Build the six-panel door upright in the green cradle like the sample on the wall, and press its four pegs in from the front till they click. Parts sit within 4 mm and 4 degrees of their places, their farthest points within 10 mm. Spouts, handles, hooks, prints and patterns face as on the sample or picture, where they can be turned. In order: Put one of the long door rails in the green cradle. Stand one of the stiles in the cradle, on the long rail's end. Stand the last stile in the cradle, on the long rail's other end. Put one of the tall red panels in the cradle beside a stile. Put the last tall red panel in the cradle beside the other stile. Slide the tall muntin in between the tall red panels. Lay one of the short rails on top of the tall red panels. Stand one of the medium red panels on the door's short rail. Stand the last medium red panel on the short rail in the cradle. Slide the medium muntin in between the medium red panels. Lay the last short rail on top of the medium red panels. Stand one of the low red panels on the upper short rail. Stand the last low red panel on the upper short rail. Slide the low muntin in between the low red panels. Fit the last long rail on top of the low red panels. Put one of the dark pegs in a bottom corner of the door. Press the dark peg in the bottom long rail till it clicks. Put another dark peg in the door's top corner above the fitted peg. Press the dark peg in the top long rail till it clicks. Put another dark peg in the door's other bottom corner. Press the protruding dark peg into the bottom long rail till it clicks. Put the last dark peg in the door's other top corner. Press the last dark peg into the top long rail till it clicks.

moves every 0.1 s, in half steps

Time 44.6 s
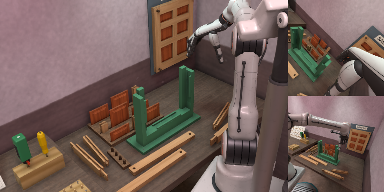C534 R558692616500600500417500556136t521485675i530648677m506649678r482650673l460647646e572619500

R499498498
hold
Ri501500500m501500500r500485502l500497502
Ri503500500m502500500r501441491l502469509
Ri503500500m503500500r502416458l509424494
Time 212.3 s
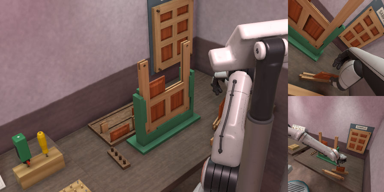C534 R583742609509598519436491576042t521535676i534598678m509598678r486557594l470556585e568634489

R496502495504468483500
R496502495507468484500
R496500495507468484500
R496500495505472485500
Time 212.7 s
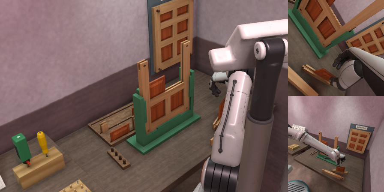C534 R583742609515596526420496560042t521535676i534598678m509598678r486557594l470556585e568635490

R497504497505480490500
R499506498502490495500
R501506497499496498500
R499504498
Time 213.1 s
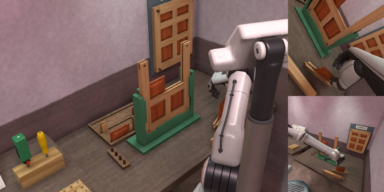C534 R583744609517594529414500551042t521535676i534598678m509598678r486557594l470556585e568636491

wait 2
R499498498
hold
R499502498t500502500i500498500m500498500
R499516498t500505500i500492500m500492500
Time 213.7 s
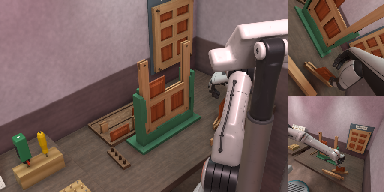C534 R583745609517594529414500551040t521536676i534597678m509597678r486557594l470556585e568636491

R499536498i500496500m500496500
R501552497t500504500i500495500m500495500
R499556498t500503500i500496500m500496500
R499546498t500503500
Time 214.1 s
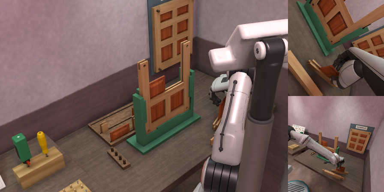C534 R583756609517594528414500551028t522541676i534590678m509590678r486557594l470556585e569640495

R499530496t500503500
R499512498i500499500l501500499
Rt501510498i499495499m500495499r500500497l501500497
Rt499500500i500499500m500499500r500499500l501500500
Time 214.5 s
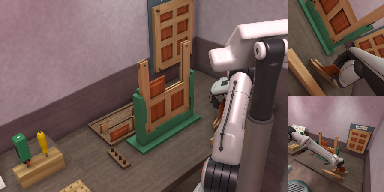C534 R583759609517594529414500551017t522548675i533586677m509586677r486557592l470556583e570641496

Rt500506499i499497499m500497499r500500498l500500499
Rt500502502i497493500m497493501r500500502l500500502
Rt501509501l500500501
Rt500510501i497493500
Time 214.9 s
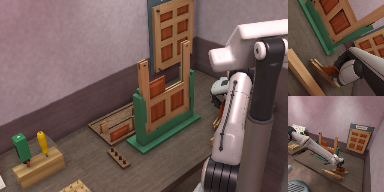C534 R583759609517594529414500551012t521548678i531582678m506582679r486557594l470556585e570641496

R499500498t501515498i497493499m498493499
Rt501521496i497493499m499491498
Rt502527493i498492499m499488496
Rt503528491i500489497m501486493
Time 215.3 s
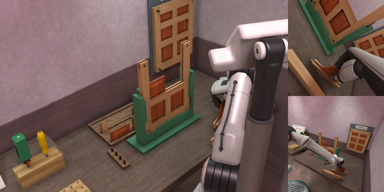C534 R583759609517594529414500551011t520551679i528583680m504582681r486557594l470555585e570641496

Rt502522493i502486495m503486493
hold
hold
hold
hold
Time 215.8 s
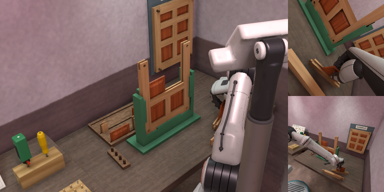C534 R583759609517594529414500551010t521550679i531581679m506581680r486557594l470555585e570641496

R499488496
R497470497
R491446495500502500500
R482428488499504498500
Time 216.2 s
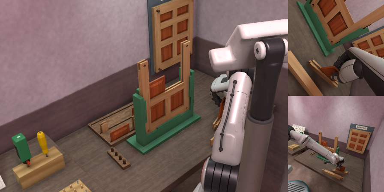C534 R583755609517594529414500552010t521550679i531581679m506581680r486557594l470555585e569638494

R468416478499506498500
R454412471497506499500
R446412465496506500500
R442416462496506500500
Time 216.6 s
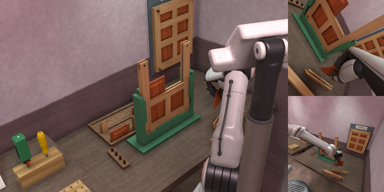C534 R573735603519594527417501556010t521550679i531581679m506581680r486557594l470555585e561628482

R440418461497506499500
R439422459497504499500
R435422459496504501500
R435424459496506501500
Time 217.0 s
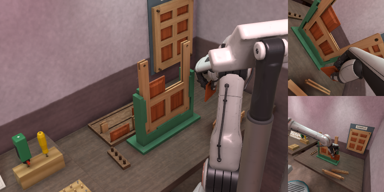C534 R560718594521595525419503559010t521550679i531581679m506581680r486557594l470555585e554620468

R435424459498506501500
R433424460499504503500
R432426464499504503500
R429424468499506503500
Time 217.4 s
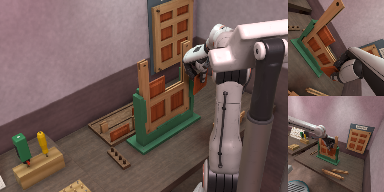C534 R546701586521595524422502562010t521550679i531581679m506581680r486557594l470555585e548615454

R428426475499508503500
R425428484499508503500
R423430502497508503500
R423434517497510503500
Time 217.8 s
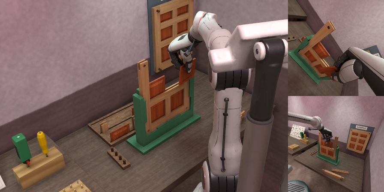C534 R529685583521595521426502567010t521550679i531581679m506581680r486557594l470555585e546614448

R430450534497510503500
R438464544499510503500
R456480541499508503500
R474492527501504502500
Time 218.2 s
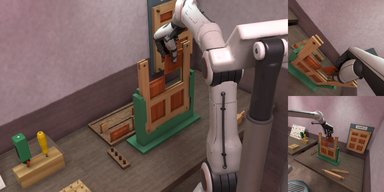C534 R516677591521596517431503572010t521550679i531581679m506581680r486557594l470555585e543616457

R489496515
R496496506503500501500
R500498500
R501498497503500501500
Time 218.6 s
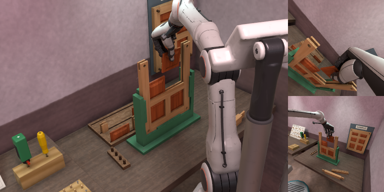C534 R514677594521596517432502573010t521550679i531581679m506581680r486557594l470555585e543617459

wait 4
R501498497
hold
R501498497
hold
hold
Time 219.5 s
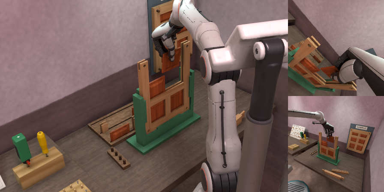C534 R514677593521596518432501573010t521550679i531581679m506581680r486557594l470555585e543616459

R503500501497502497500
R507500506496506495500
R506502510496506495500
R508502510496506495500
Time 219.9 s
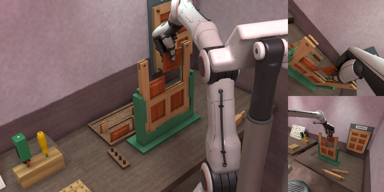C534 R515678595524596515434505575010t521550679i531581679m506581680r486557594l470555585e542617461

R510506509499504496500
R513510510502500495500
R511526506506500493500
R507546502508500493500
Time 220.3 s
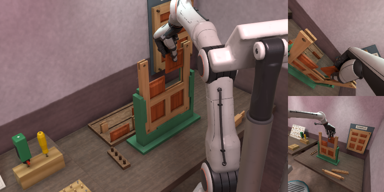C534 R518680597527595514435507576010t521550679i531581679m506581680r486557594l470555585e542618463

R502564499506500493500
R501576497
R501570497
R501558497
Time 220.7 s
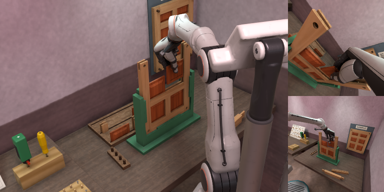C534 R518697597530594517436507576010t521549679i531581679m506581680r486557594l470555585e541618463

R501538497
R504528499
R502518499
R502518499
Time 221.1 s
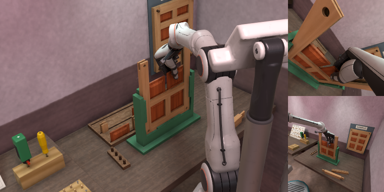C534 R519704598530594517436507576010t521549679i531581679m506581680r486557594l470555585e541618464

R501510497
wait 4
Rt499504499i499494498m500493497
Rt500499500i500499500m500499500
Ri500501500m500501500
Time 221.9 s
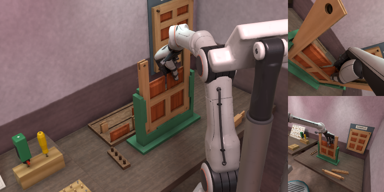C534 R519705598530594518436507576013t521547679i531581679m506581680r486557594l470555585e541618465

Rt501500500i500502500m500502500
Rt500499500i500503500m500503500
Rt500498500i500503500m500503500
Rt500493498i501507499m501508499
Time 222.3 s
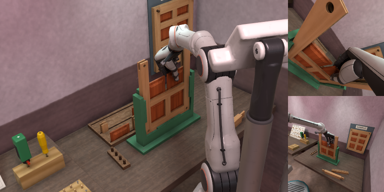C534 R519706598530594517436507576018t521546679i531585679m506585680r486557594l470555585e541618465

Rt500492498i501511499m502511499
Rt500489498i502514499m502514499
Rt500490499i502512500m502512499
Ri501506500m501506499
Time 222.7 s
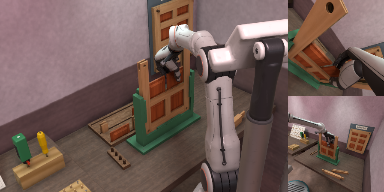C534 R519706598530594517436507576046t521534677i533600678m508601678r486557594l470555585e541618465

Rt501497500i501501500m501501500
hold
Rm500499500
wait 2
R501496497
hold
